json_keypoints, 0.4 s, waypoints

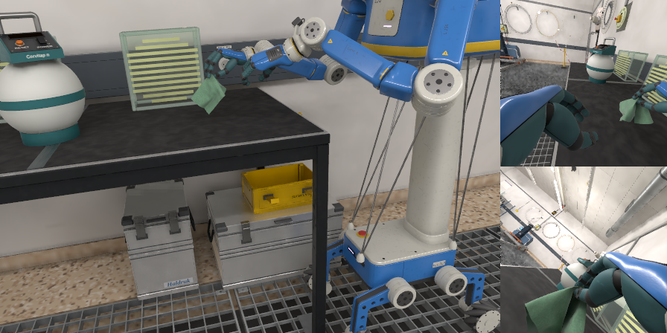R 638 -191 985, 73 12 -67, 66 11 74, 0, tips 16 42 123, 22 54 125, 5 52 124. L 540 5 995, 18 -72 -67, -98 -21 -3, 33, tips 15 -23 124, 21 -71 125, 4 -70 125. Base. Camera 818 1095 1172, -21 -90 -37, -97 25 -6
{"right": {"points": [550.0, -205.4, 1065.6, 631.1, -191.7, 977.7, 644.3, -189.5, 992.5], "thumb": [15.6, 41.7, 123.0], "index": [21.9, 53.8, 125.5], "middle": [4.6, 51.9, 124.1]}, "left": {"points": [518.1, 92.1, 1075.2, 514.2, -0.4, 994.5, 565.6, 10.9, 996.2], "thumb": [14.9, -22.8, 124.1], "index": [20.9, -70.7, 125.3], "middle": [3.8, -70.3, 125.0]}, "base": [0.0, 0.0, 0.000]}

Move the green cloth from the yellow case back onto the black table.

{"right": {"points": [534.3, -189.9, 1087.4, 612.9, -176.5, 997.2, 626.5, -174.2, 1011.6], "thumb": [17.1, 56.3, 117.1], "index": [19.7, 42.0, 120.3], "middle": [4.8, 49.6, 122.6]}, "left": {"points": [520.7, 64.2, 1014.2, 538.9, -45.0, 960.9, 587.9, -24.8, 962.5], "thumb": [15.1, -22.7, 124.1], "middle": [3.8, -70.2, 125.1]}, "base": [0.1, 0.5, -0.001]}
